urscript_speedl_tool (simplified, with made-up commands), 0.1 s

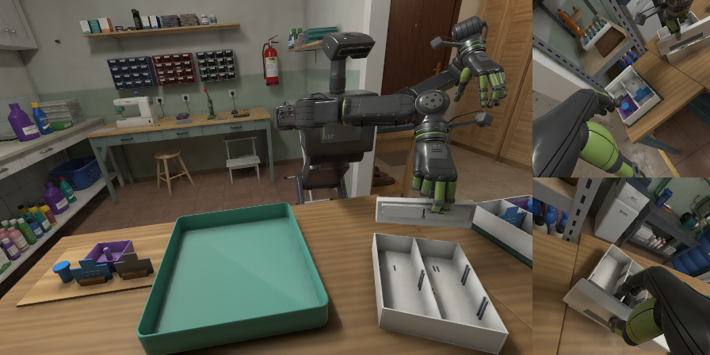R 356 318 485, 1 100 0, -30 1 -95, 22, tips 16 30 123, 24 67 125, 6 67 124, -11 43 56, -22 41 51. L 616 153 785, 0 100 0, -1 0 100, 96, tips 15 12 123, 21 -106 124, 4 -106 125, -13 -107 122, -28 -104 102. Base. Camera 465, -3 42 91, 100 8 0

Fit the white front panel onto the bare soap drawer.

right: speedl(in_tool([-0.005, -0.007, 0.043, -0.02, -0.09, 0.00]), a=5)
right: rq_move(236)
right: set_thumb([0.000, 0.000, 0.000])
right: set_index([0.000, 0.000, 0.000])
right: set_middle([0.000, 0.000, 0.000])
right: set_ring([0.000, 0.000, 0.000])
right: set_little([0.000, 0.000, 0.000])
left: speedl(in_tool([-0.008, 0.000, 0.002, 0.00, 0.00, 0.00]), a=5)
left: rq_move(0)
left: set_thumb([0.000, 0.000, 0.000])
left: set_index([0.000, 0.000, 0.000])
left: set_middle([0.000, 0.000, 0.000])
left: set_ring([0.000, 0.000, 0.000])
left: set_little([0.000, 0.000, 0.000])
set_base([0.000, 0.000, 0.00])
